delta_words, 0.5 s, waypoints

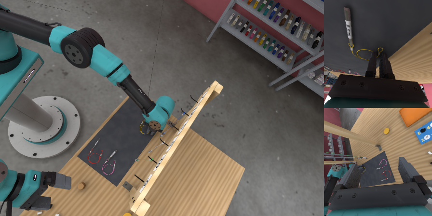R -197 644 -56, 74 64 -21, -62 53 -58, 94. L 122 878 208, -15 93 -32, 91 1 -41, 11. Camera 897, 19 92 35, 98 -20 0

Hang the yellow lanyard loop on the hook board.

R right 0 L right 0 close 11
